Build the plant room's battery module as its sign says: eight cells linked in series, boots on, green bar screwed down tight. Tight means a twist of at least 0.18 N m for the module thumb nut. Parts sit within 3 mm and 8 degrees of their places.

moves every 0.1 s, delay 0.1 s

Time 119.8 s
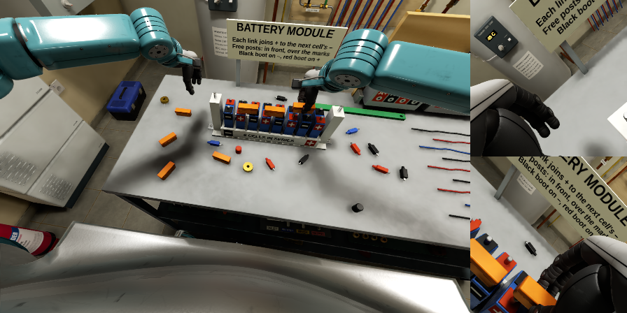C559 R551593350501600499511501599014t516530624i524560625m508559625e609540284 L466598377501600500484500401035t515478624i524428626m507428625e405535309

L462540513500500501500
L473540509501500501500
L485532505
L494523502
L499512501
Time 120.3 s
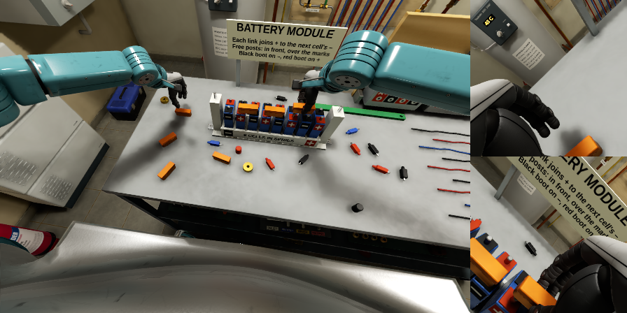C559 R551593350501600499511501599014t516530624i524560625m508559625e609540284 L451617382500600500483500401035t515478624i524428626m507428625e400545306

Rt501524491i499492497m498486493 L500504500
hold
hold
L501506499
L501513498t500496500i500505499m500502500
L501518498t500494500i500507499m500504500
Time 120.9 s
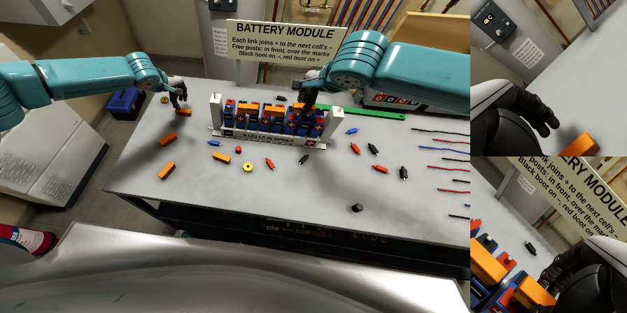C559 R551593350501600499511501599014t516530624i524560625m507559625e609540284 L451620382500600500484500401035t515478624i524428626m507428625e401547306

L500519499499500500500t500494500
L500516500t500495500i500505500m500504500e505505502
L500512499t500496500i500504500m500504500e504503502
L500506500t500496500i500504500m500504500
R500500500 Lt500496500i500504500m500504500
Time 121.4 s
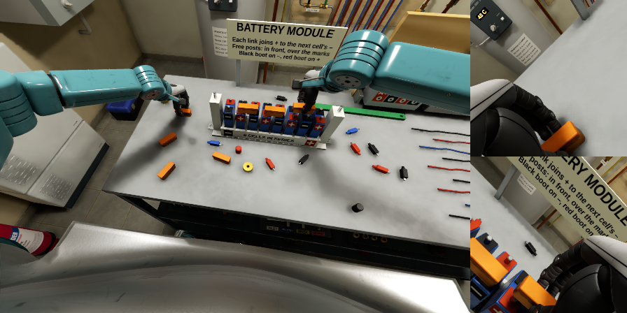C559 R551593350501600499511501599014t516530624i524560625m507559625e609540284 L451628381500600499484499401021t515471624i524436625m506434625e403550307

R501505500499501500500 Lt500501500i500499500m500504500
R501509500 Lm500504500
R501510500 Lt500498500i500501500m500499500
R501508500500501500500 L500500499t501488497i499506499m500503499
R500507500e500501500 L500495499t502479493i498510497m499507497
